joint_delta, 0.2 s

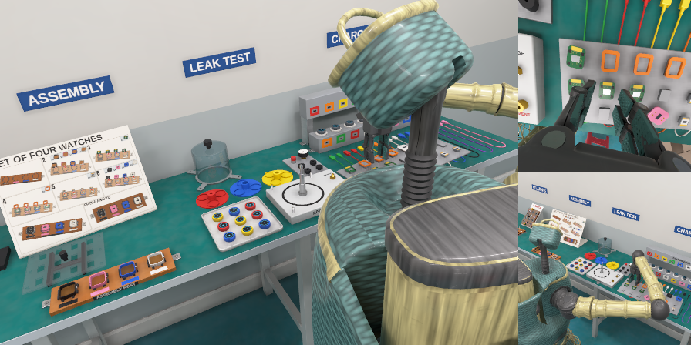R joints 103 54 89 114 100 96 -127, 662 -228 859, 1 -1 -100, 13 -99 1, 41. Torso joints 414. Base. Camera -397 288 1459, 87 -9 -49, -16 -98 -11

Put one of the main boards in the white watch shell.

R498509498497496499473500 B500500500
